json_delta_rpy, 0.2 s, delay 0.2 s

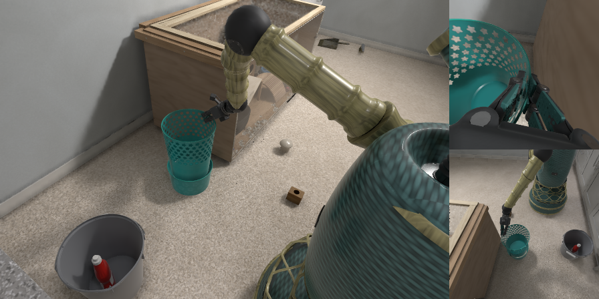R 836 -418 383, 72 -9 -69, -19 -98 -7, 7. Camera 225 480 1161, 36 -65 -67, -84 -54 7

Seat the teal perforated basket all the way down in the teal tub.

{"arm": {"position": {"x": -0.6, "y": 0.8, "z": -25.9}, "grip": 0.00}}
